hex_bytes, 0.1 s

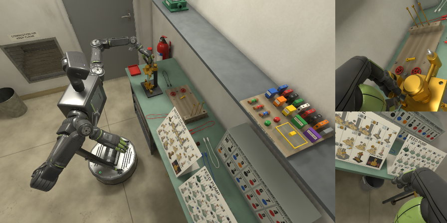R -252 908 437, -1 100 0, 100 1 -7, 96, tips 15 -12 123, 21 106 124, 4 106 125, -13 107 122, -28 104 102. L -129 997 1289, 16 98 -11, -93 19 33, 2, tips 15 -38 124, 24 -52 125, 6 -58 125, -10 -43 56, -22 -42 51. Base. Camera 2114, 3 80 60, 100 -4 0

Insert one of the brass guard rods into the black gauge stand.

8008008008008008000008008008008008008008008008008008008008008008007FC81784F80580C7FDFFF800800800800800800800800800800800800800800800800800800
